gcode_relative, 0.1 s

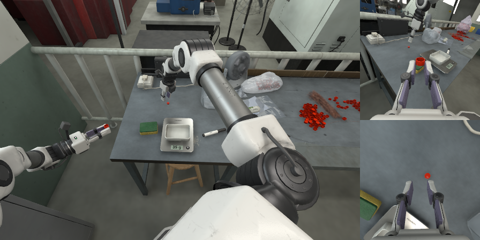R 697 -488 79, 22 1 -97, 0 -100 -1, 30. L 637 -104 171, 0 -99 -14, -99 -2 14, 17. Camera 113 -55 744, 46 -43 -77, -68 -73 0

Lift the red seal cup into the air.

T1 G91 G1 X1.4 Y-5.2 Z-6.5
T2 G91 G1 X0.0 Y0.0 Z0.0 A0.0 B0.0 C0.0 S0.4
